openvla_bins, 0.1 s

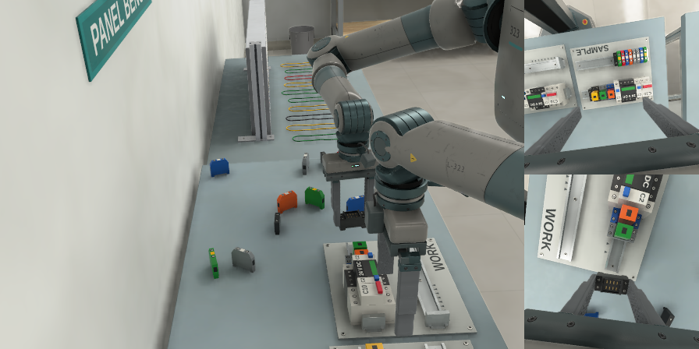R 211 102 1383, 6 88 48, -99 10 -6, 61. L 198 181 883, 6 88 47, 0 47 -88, 128. Base. Camera 834, -6 -88 -47

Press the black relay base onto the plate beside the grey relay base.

128 137 124 128 131 129 102 128 128 128 128 128 128 255 128 128 128
